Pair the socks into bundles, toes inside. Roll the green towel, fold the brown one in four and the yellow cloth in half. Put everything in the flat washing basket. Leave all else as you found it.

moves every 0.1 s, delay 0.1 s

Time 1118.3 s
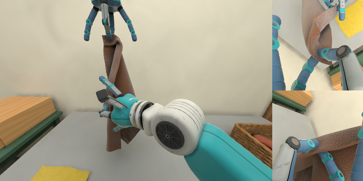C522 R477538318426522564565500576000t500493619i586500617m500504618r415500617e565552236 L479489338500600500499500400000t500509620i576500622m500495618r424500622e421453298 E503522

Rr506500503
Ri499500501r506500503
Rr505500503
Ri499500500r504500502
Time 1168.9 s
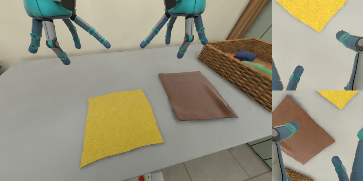C546 R526529324500600500488500599080t500453623i592500612m500546623r408500612e594484304 L456529315500600499513499401080t500546623i596500608m500454623r408500612e393484279 E493546

B496493444
B496491438
R501498499 L500499499 B496489431
B496487427
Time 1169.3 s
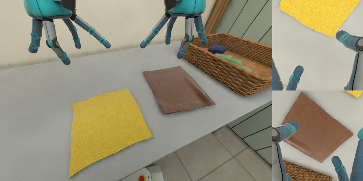C546 R526529324500600500488500599080t500453623i592500612m500546623r408500612e595484303 L456529315500600499513499401080t500546623i596500608m500454623r408500612e394484280 E493546

L501499500 B496485421
R500499499 B497483416
B497480413
B498478410
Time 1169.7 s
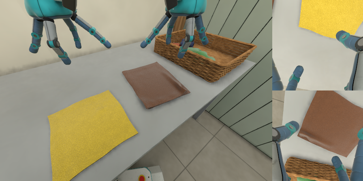C546 R526529324500600500488500599080t500453623i592500612m500546623r408500612e593484306 L457529315500600499513499401080t500546623i596500608m500454623r408500612e392484277 E493546

B498476408
R501499500 L501499500 B498473411
B498470412
B498467414
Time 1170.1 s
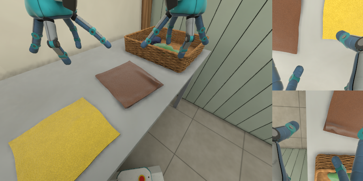C546 R526529324500600500488500599080t500453623i592500612m500546623r408500612e592484306 L457529315500600499513499401080t500546623i596500608m500454623r408500612e392484276 E493546

B498463421
B498461422
B498458424
B497455433
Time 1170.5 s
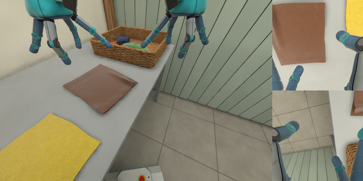C546 R526529324500600500488500599080t500453623i592500612m500546623r408500612e593484306 L457529315501600499513499401080t500546623i596500608m500454623r408500612e392484277 E493546

B496452437
B496450430
B496448430
B497445444
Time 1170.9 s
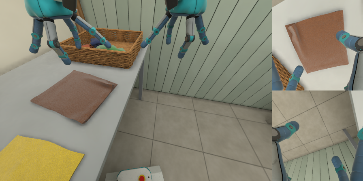C546 R526529324500600500488500599080t500453623i592500612m500546623r408500612e595484303 L457528315500600499513499401080t500546623i596500608m500454623r408500612e394484280 E493546

B497442453
B497439462
B496437473
B495435473
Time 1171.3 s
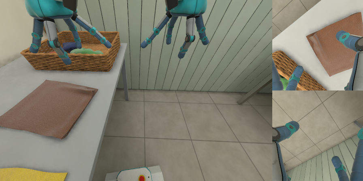C546 R526529324500600500488500599080t500453623i592500612m500546623r408500612e595484302 L457529315500600499513499401080t500546623i596500608m500454623r408500612e394483280 E493546

B495435467
B495433470
B496431487
B496430496
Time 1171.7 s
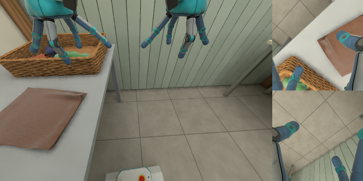C546 R526529324500600500488500599080t500453623i592500612m500546623r408500612e595484302 L457529315500600499513499401080t500546623i596500608m500454623r408500612e394483280 E493546

R498497497 L498498496 B495429500
B496428505
B500430490
B511430487
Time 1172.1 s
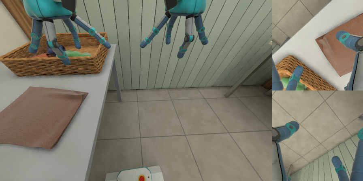C546 R526528324500600501488499599080t500453623i592500612m500546623r408500612e596485304 L457528315501600500513500401080t500546623i596500608m500454623r408500612e395484282 E493546

B523431513
B532433521
B540434522
R501498499 B547434522
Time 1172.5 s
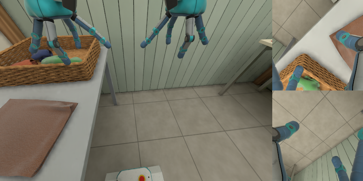C546 R526528324500600500488500599080t500453623i592500612m500546623r408500612e596484303 L457529315501600499513499401080t500546623i596500608m500454623r408500612e394484281 E493546

B554435522
B561437522
B565438522
L500499500 B567439522
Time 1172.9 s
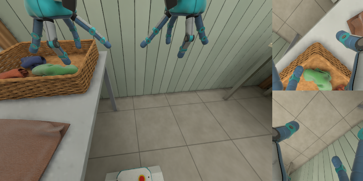C546 R526528324500600500488500599080t500453623i592500612m500546623r408500612e595484303 L457529315501600499513499401080t500546623i596500608m500454623r408500612e394484280 E493546

B569440522
B568441522
B566442522
R500499498 L500498498 B562443522
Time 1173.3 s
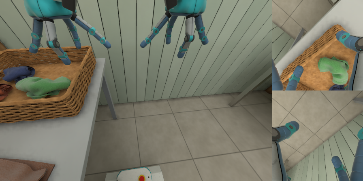C546 R526529324500600500488500599080t500453623i592500612m500546623r408500612e595484302 L456529315500600499513499401080t500546623i596500608m500454623r408500612e394483280 E493546

B557444523
B550445523
B542446523
B534446523
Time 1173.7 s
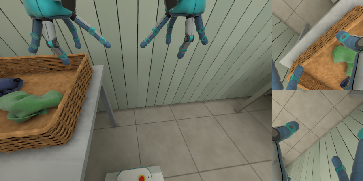C546 R526529324500600500488500599080t500453623i592500612m500546623r408500612e595484302 L456529315500600499513499401080t500546623i596500608m500454623r408500612e394483280 E493546

B525446524
B515447524
hold
hold
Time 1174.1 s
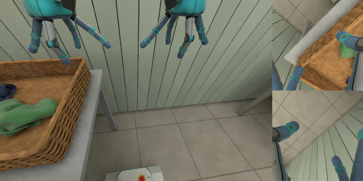C546 R526529324500600500488500599080t500453623i592500612m500546623r408500612e595484302 L457529315500600499513499401080t500546623i596500608m500454623r408500612e394483280 E493546

hold
hold
hold
hold
